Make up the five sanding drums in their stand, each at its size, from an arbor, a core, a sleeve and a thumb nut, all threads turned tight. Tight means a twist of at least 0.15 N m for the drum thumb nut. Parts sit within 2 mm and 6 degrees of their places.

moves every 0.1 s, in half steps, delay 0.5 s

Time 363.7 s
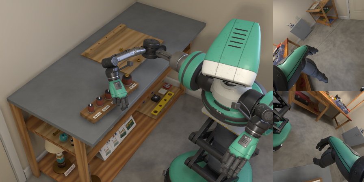C542 R484796556497600501547502412034t515522624i523571625m506571625r490540566l479539559e521769639 L591754441500600500571500570096t515512623i521394624m504394625r487393622l472396602e681750443

hold
R502482517500504500500t500499500i500502500m500502500
R507470535500508500500
R510480567500518500500
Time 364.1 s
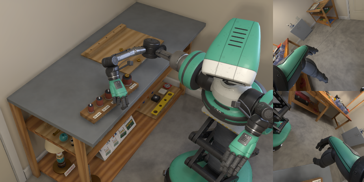C542 R484796557497600501547502412034t515522624i523571625m506571625r490540566l479539559e521769640 L592754442499600500571501570096t515512623i521394624m504394625r487393622l472396602e681750444

R514502595500524500500
R516516612498528499500
R517518615500528497500e578576526
R517518615501530498500e579558521
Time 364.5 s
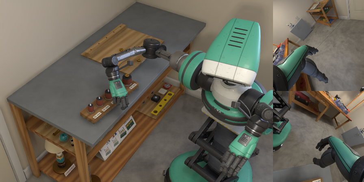C542 R484795558497600501546502411034t515522624i524571625m506571625r490540566l479539559e521769640 L591754442499600500571500570096t515512623i521394624m504394625r487393622l472396602e681750444

R517518615501530498500e584532528
R517518615501530498500e590504537
R518518616501528498500e592480541
R517516615501528498500e591474535
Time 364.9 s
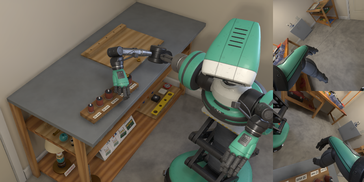C542 R487794575497600500532501405036t515521624i524573625m506573625r490540566l479539559e532784645 L591754442499600500571500570096t515512623i521394624m504394625r487393622l472396602e681750444

R515514614502528501500e579484521
R517516615503528500500e566500509
R517518615501530498500e554510501
R515518614501530498500e546508499
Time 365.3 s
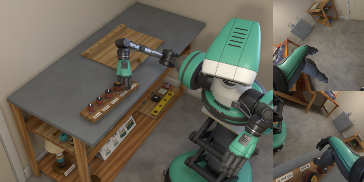C542 R490797599498600500511500401036t515521624i524573625m506573625r490540566l479539559e550792651 L592754442499600500571500570096t515512623i521394624m504394625r487393622l472396602e681750444

R516518612500528500500e538504499
R516516612500528500500e533500499
R516516612500528500500e524496501
R516518612501530498500e519494502
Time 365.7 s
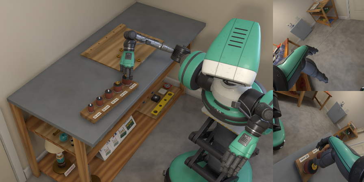C542 R493800622498600500491500400036t515521624i524573625m506573625r490540566l479539559e566789656 L592754442499600500571501570096t515512623i521394624m504394625r487393622l472396602e681750444

R516518612501530498500e514486505
R515518614501528498500e509484504
R515516614502528501500
R514516608502528501500
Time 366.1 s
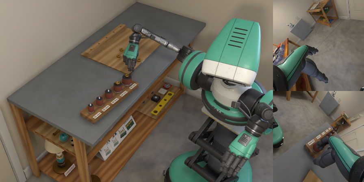C542 R496804646498600500470499405036t515521624i524573625m506573625r490540566l479539559e575790655 L592754442499600500571501570096t515512623i521394624m504394625r487393622l472396602e681749444

R515518601501526498500
R509526572501518498500
R503532540503510500500
R499524514503504500500
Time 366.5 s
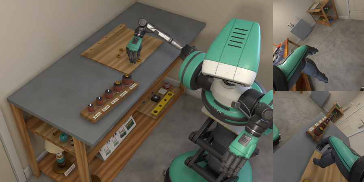C542 R500807669499600500451499413036t515521624i524573625m506573625r490540566l479539559e578788656 L592754442499600500571500570096t515512623i521394624m504394625r487393622l472396602e681750444

R499510504
hold
hold
hold
